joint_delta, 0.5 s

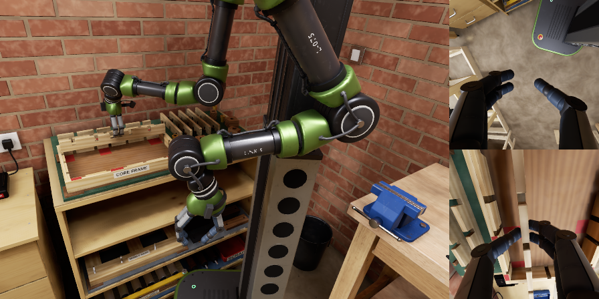R joints 8 0 94 -32 -71 -124, 488 -327 965, -1 2 -100, -50 86 2, 5, tips 0 -10 144, 12 12 146, -12 12 146. L joints 9 -48 128 0 -108 0, 134 229 970, 20 3 -98, -97 -15 -21, 32, tips 0 25 145, 12 -24 146, -12 -24 146. Torso joints 838. Base. Camera 111 739 1513, -6 -87 -49, -100 2 7

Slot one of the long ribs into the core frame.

R504503493511501496495t500527484i500473485m500474486 L500500500500500500501t500500500i500500500m500500500 B500500500
